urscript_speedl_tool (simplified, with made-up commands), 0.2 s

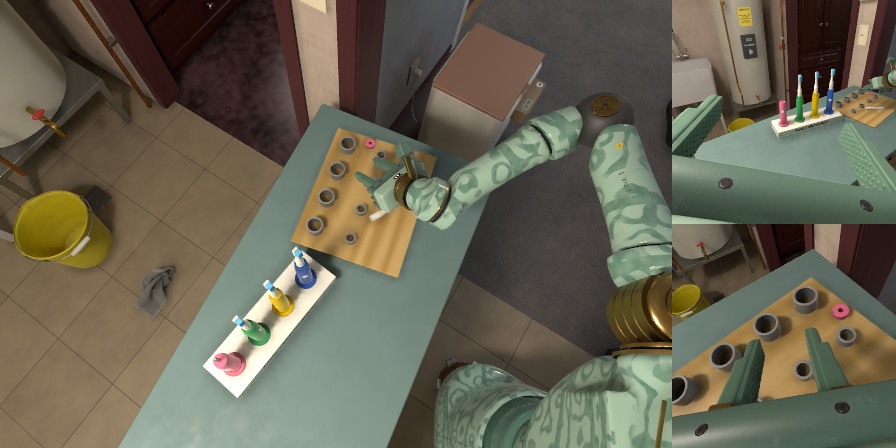R 47 828 439, -54 57 62, 75 -1 66, 39. L 23 573 -332, -51 7 86, 84 28 47, 110. Base. Camera 1781, -3 93 36, 100 3 0

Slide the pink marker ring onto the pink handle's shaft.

right: speedl(in_tool([0.020, 0.175, 0.142, 0.11, 0.00, -0.08]), a=5)
right: rq_move(163)
left: speedl(in_tool([0.000, 0.000, 0.000, 0.00, 0.00, 0.00]), a=5)
left: rq_move(0)
set_base([0.000, 0.000, 0.00])
